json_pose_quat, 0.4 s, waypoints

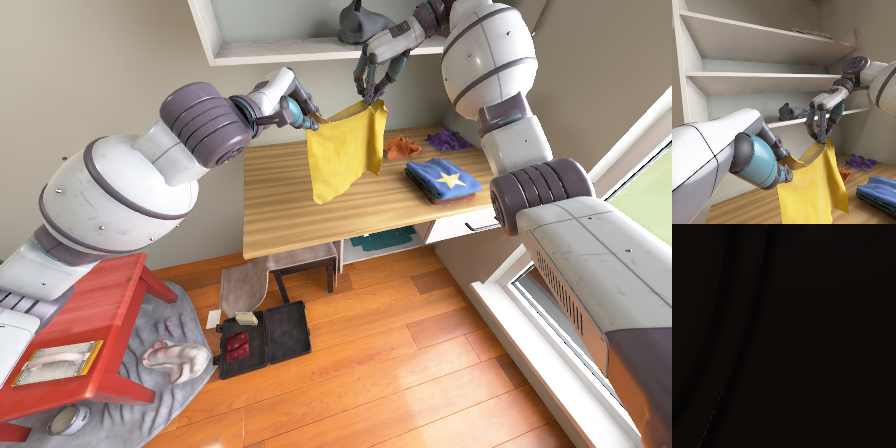R 883 -85 1161, 27 28 -92, -33 93 19, 0, tips 20 43 154, 29 59 154, 5 59 153. L 744 54 1153, 56 -48 -67, -78 -5 -62, 0, tips 21 -48 154, 32 -63 155, 5 -58 153. Base. Head 0 46. Camera 228 0 1351, 69 0 -72, 0 -100 0
{"right": {"position": [0.883, -0.085, 1.161], "rotation": [0.156, -0.149, 0.969, 0.121], "gripper": 0.000, "thumb": [0.020, 0.043, 0.154], "index": [0.029, 0.059, 0.154], "middle": [0.005, 0.059, 0.153]}, "left": {"position": [0.744, 0.054, 1.153], "rotation": [0.058, -0.606, 0.685, -0.401], "gripper": 0.000, "thumb": [0.021, -0.048, 0.154], "index": [0.032, -0.063, 0.155], "middle": [0.005, -0.058, 0.153]}, "base": [0.000, 0.000, 0.000], "head": [0.000, 0.804]}

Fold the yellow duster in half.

{"right": {"position": [0.885, -0.086, 1.151], "rotation": [0.154, -0.145, 0.970, 0.117], "thumb": [0.025, 0.076, 0.141], "index": [0.028, 0.041, 0.145], "middle": [0.007, 0.050, 0.149]}, "left": {"position": [0.743, 0.052, 1.153], "rotation": [0.067, -0.646, 0.667, -0.365], "thumb": [0.025, -0.081, 0.140], "index": [0.028, -0.041, 0.146], "middle": [0.007, -0.050, 0.149]}, "head": [0.001, 0.804]}
